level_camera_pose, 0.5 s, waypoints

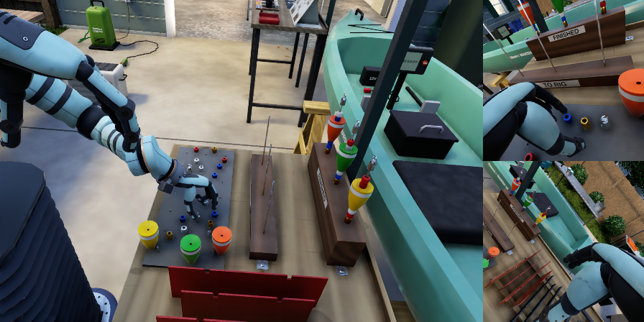R -141 170 230, 0 100 0, 99 0 14, 81, tips 13 -10 103, 18 89 104, 3 90 105. L -49 574 508, 23 93 -30, -79 0 -62, 27, tips 13 -12 105, 13 -67 106, 6 -36 62. Base. Camera 616, 5 63 77, 100 -7 0
R465543308500600500599500514081t500500500i500500500m500500500 L488643377523593470421500438027t500500500i500500500m500500500 B500500500

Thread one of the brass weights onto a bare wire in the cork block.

L490646376523593471421500438014t500492500i499510500m499500500
